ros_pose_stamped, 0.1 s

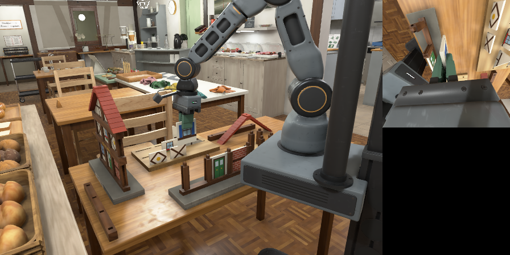R 402 169 226, 4 8 -100, 94 -34 1, 5. Base. Camera -157 840 521, 59 -74 -33, -79 -61 -4
pose: {position: {x: 0.4024, y: 0.1690, z: 0.2255}, orientation: {x: -0.817, y: -0.575, z: -0.038, w: 0.022}}
gripper: {position: 0.0053}
base: {forward: 0.0000, left: 0.0000, turn_left: 0.000}

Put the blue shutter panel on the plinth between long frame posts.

pose: {position: {x: 0.3579, y: 0.1963, z: 0.2307}, orientation: {x: -0.817, y: -0.575, z: -0.037, w: 0.026}}
gripper: {position: 0.0003}
base: {forward: 0.0002, left: 0.0000, turn_left: 0.001}
